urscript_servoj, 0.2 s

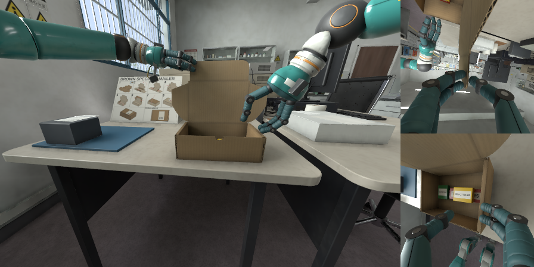R joints 106 71 -78 104 -80 50 -42, 559 -96 103, 19 50 -84, 16 -86 -48, 47, tips 0 -33 146, 12 33 147, -12 30 145. L joints 94 57 -48 61 -34 61 26, 687 102 263, 18 -96 -22, 97 22 -14, 7, tips 0 12 145, 12 -11 147, -12 -13 146. Torso joints 372. Base. Head 7 18. Camera 184 11 188, 94 11 -31, 12 -99 0
servoj([1.8415, 1.2308, -1.3599, 1.8232, -1.3888, 0.8723, -0.7340]) # right
rq_move(160) # right
set_thumb([0.000, -0.033, 0.146]) # right
set_index([0.012, 0.033, 0.147]) # right
set_middle([-0.012, 0.030, 0.145]) # right
servoj([1.6381, 1.0005, -0.8361, 1.0669, -0.5928, 1.0619, 0.4462]) # left
rq_move(241) # left
set_thumb([0.000, 0.012, 0.145]) # left
set_index([0.012, -0.011, 0.147]) # left
set_middle([-0.012, -0.013, 0.146]) # left
set_torso([0.372])
set_base([0.000, 0.000, 0.0000])
set_head([0.1190, 0.3195])

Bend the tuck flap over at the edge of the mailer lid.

servoj([1.8162, 1.2258, -1.3689, 1.8137, -1.3950, 0.8516, -0.7527]) # right
rq_move(120) # right
set_index([0.012, 0.032, 0.147]) # right
set_middle([-0.012, 0.069, 0.144]) # right
servoj([1.6435, 0.9937, -0.8378, 1.0530, -0.5939, 1.0678, 0.4442]) # left
rq_move(255) # left
set_thumb([0.000, 0.007, 0.145]) # left
set_index([0.012, -0.006, 0.147]) # left
set_middle([-0.012, -0.009, 0.146]) # left
set_base([0.000, 0.000, -0.0006])
set_head([0.1184, 0.3181])
